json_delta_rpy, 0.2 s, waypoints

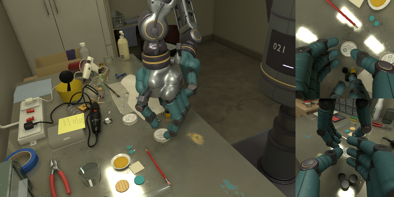R 571 -121 116, 67 66 -34, 70 -71 0, 10, tips 0 -20 232, 37 18 235, 0 18 234, -37 18 234. L 646 -45 82, -1 1 -100, 65 -76 -2, 33, tips 0 32 232, 37 -30 235, 0 -30 235, -37 -30 235. Camera 899 535 610, -28 -79 -55, -91 40 -10

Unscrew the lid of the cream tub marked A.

{"right": {"position": {"x": -1.3, "y": 0.3, "z": -1.8}, "rotation": {"roll": -0.1, "pitch": 0.3, "yaw": 0.1}, "thumb": {"thumb_x": 0.0, "thumb_y": -0.1, "thumb_z": 0.1}, "index": {"index_x": 0.0, "index_y": -0.2, "index_z": -0.3}, "middle": {"middle_x": 0.0, "middle_y": 0.4, "middle_z": -0.3}, "ring": {"ring_x": 0.0, "ring_y": 0.1, "ring_z": -0.2}}, "left": {"position": {"x": -0.4, "y": -21.6, "z": -12.0}, "rotation": {"roll": -0.8, "pitch": -0.6, "yaw": 0.0}, "grip": 0.16, "thumb": {"thumb_x": 0.0, "thumb_y": 0.0, "thumb_z": 0.1}, "index": {"index_x": 0.0, "index_y": 0.3, "index_z": 0.3}, "middle": {"middle_x": 0.0, "middle_y": 0.3, "middle_z": 0.3}, "ring": {"ring_x": 0.0, "ring_y": 0.3, "ring_z": 0.3}}}
